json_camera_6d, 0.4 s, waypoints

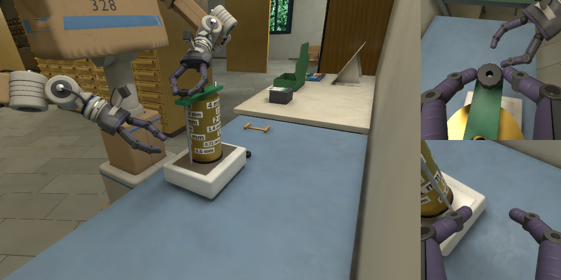R -130 7 573, 85 48 21, -3 45 -89, 46, tips 0 -32 146, 0 31 147. L -72 -130 608, -28 87 -41, -92 -12 37, 30, tips 0 22 145, 0 -24 146. Base. Camera 461, -6 -89 -44
{"right": {"position": [-0.130, 0.007, 0.573], "rotation": [0.525, -0.754, -0.395, -0.033, 0.446, -0.894], "gripper": 0.046, "thumb": [0.000, -0.032, 0.146], "index": [0.000, 0.031, 0.147]}, "left": {"position": [-0.072, -0.130, 0.608], "rotation": [-0.274, -0.481, -0.833, -0.919, -0.125, 0.374], "gripper": 0.030, "thumb": [0.000, 0.022, 0.145], "index": [0.000, -0.024, 0.146]}, "base": [0.000, 0.000, 0.000]}

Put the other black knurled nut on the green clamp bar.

{"right": {"position": [-0.130, 0.007, 0.573], "rotation": [0.526, -0.754, -0.395, -0.033, 0.446, -0.895], "gripper": 0.046, "thumb": [0.000, -0.032, 0.146], "index": [0.000, 0.031, 0.146]}, "left": {"position": [-0.074, -0.142, 0.601], "rotation": [-0.268, -0.478, -0.836, -0.923, -0.122, 0.366], "gripper": 0.044, "thumb": [0.000, 0.030, 0.145], "index": [0.000, -0.030, 0.147]}, "base": [0.000, 0.000, 0.000]}
